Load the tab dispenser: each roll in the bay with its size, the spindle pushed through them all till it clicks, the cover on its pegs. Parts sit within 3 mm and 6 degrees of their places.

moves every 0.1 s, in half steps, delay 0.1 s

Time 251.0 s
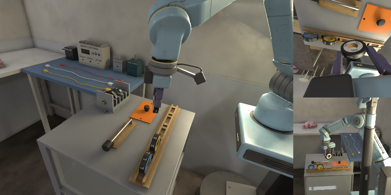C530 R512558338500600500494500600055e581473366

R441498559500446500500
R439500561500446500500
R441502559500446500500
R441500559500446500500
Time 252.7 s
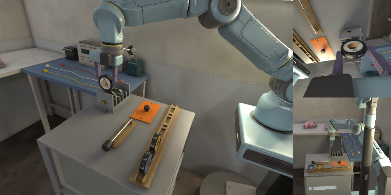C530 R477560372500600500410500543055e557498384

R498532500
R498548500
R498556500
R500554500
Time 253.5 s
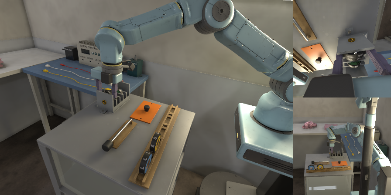C530 R477576372500600500410500543055e554503385

R500504500500500500514
R500500500500500500509
hold
hold
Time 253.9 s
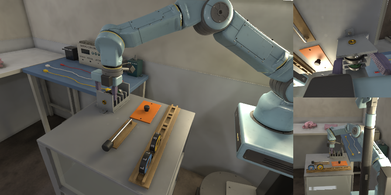C530 R477577372500600500410500543063e554504386

hold
hold
R500484500
R500466498
R507448493500512500500
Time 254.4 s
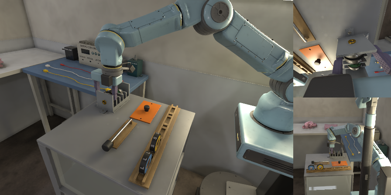C530 R476576372500600500410500543064e554503386

R517440487500524500496
R528458470500536500500
R534480451500546500500
R537498441500548500500
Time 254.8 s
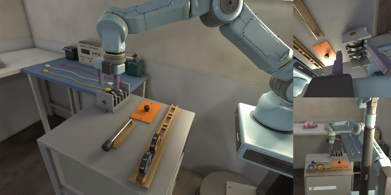C530 R480565368500600500418500557060e558496383

R539504439500548500500
R541506436500550498500
R541506433500552498500
R541502433500550500500e521478466
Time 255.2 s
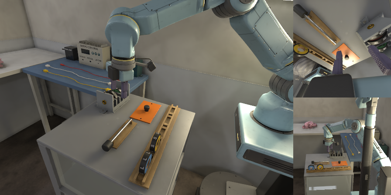C530 R488566355500600500444500583060e563489375

R539502437500548500500
R537502437500548500500
R539502435500550500500
R539502437500550500500
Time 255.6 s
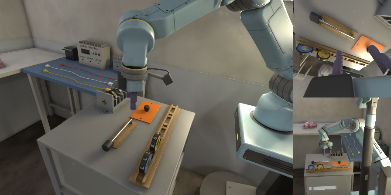C530 R497566341500600500479500598060e568484367

R541504436500550500500
R539506437500548500500
R535506439500546500500
R528506450500540498500
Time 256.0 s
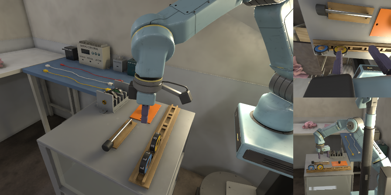C530 R506567327499600500516500599060e573481358

R521508462500530498500
R512516477500516500500
R505520490500506500500
R502514498
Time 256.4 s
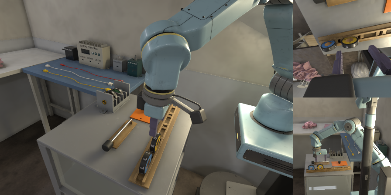C530 R510569318500600500538500593060e575481352

hold
hold
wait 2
R500510502
R498520502
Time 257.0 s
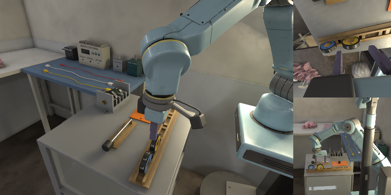C530 R511571318500600500539500592060e575482351

R498528502
R498530500
R498524500
R500518500
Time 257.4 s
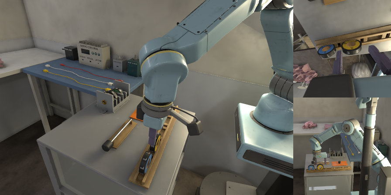C530 R510576318500600500539500592060e573484351

R500508500
hold
R500500500500498500485
hold
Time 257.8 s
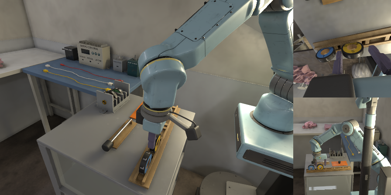C530 R510579318500600500539500592060e572485350

hold
hold
hold
R500500500500500500494
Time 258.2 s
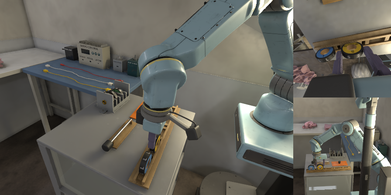C530 R510579318500600500538500593049e572485350

hold
hold
R500484498
R498466498500496500500
